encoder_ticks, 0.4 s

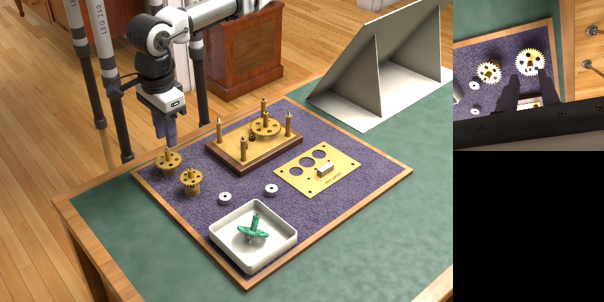R joints -22 93 89 101 87 90 6, 692 -247 109, 1 0 -100, -100 -8 -1, 30. Torso joints 609. Base. Camera 1427 -560 697, -66 41 -63, 56 83 -4
1802,3109,3065,3194,3042,3073,2120,30,609,0,0,2048

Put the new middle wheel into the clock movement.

1805,3105,3068,3193,3040,3074,2119,30,609,0,0,2048
